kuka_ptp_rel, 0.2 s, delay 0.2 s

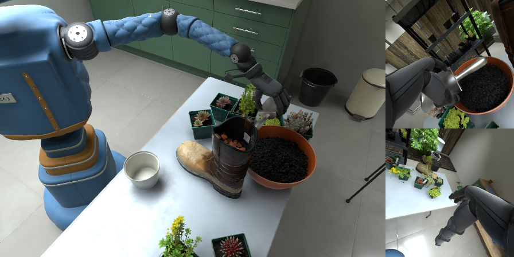R joints 136 9 -74 93 -89 106 -95, 431 31 492, 0 0 -100, 100 0 0, 96, tips 17 -13 122, 29 106 123, 6 107 125, -18 107 121. L joints 66 100 -68 65 97 -29 3, 424 844 221, 24 17 -96, -77 -56 -29, 52, tips 17 -13 123, 27 -84 124, 6 -80 125, -16 -81 121. Torso joints 283. Camera 989 428 823, -67 16 -73, 25 97 -1

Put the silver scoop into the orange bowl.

R: PTP_REL {A1 0.02, A2 0.02, A3 0.02, A4 0.05, A5 0.02, A6 0.02, A7 0.04}
L: PTP_REL {A1 -1.84, A2 -6.02, A3 -0.59, A4 -5.34, A5 -1.77, A6 3.39, A7 1.21}
L: GRIP(37.3)
